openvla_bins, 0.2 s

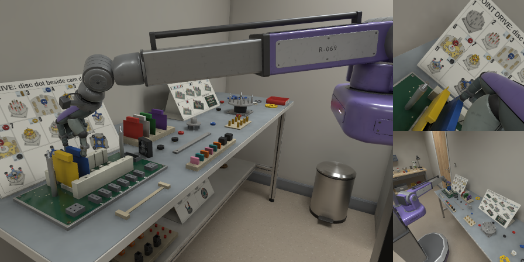R -324 47 725, 0 95 31, -87 -15 47, 28, tips 15 11 123, 15 76 123, 7 32 71, -8 28 66, -16 31 56. Base. Camera 394, 2 -95 -32

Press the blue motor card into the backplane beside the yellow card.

128 132 129 128 128 128 36 128 128 128 128 128 128 128 128 128 128 128 128 128 128 128 128 128 128
